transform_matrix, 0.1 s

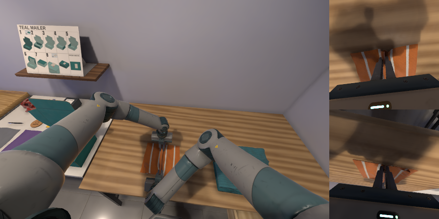R 415 78 819, 68 4 -73, -6 100 0, 9. L 575 92 815, -7 0 -100, 5 -100 0, 10. Base. Head 8 45. Camera 136 13 1660, 70 10 -71, 14 -99 0
right matrix: -0.729 -0.058 0.682 0.415 -0.041 0.998 0.042 0.078 -0.683 0.002 -0.730 0.819; gripper: 0.009
left matrix: 0.996 0.052 -0.067 0.575 0.052 -0.999 0.000 0.092 -0.067 -0.003 -0.998 0.815; gripper: 0.010
base: 0.000 0.000 0.000
head: 0.140 0.785

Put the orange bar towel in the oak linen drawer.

right matrix: -0.727 -0.058 0.684 0.414 -0.047 0.998 0.034 0.075 -0.685 -0.007 -0.728 0.818; gripper: 0.004
left matrix: 0.996 0.052 -0.067 0.575 0.052 -0.999 -0.001 0.090 -0.067 -0.002 -0.998 0.815; gripper: 0.005
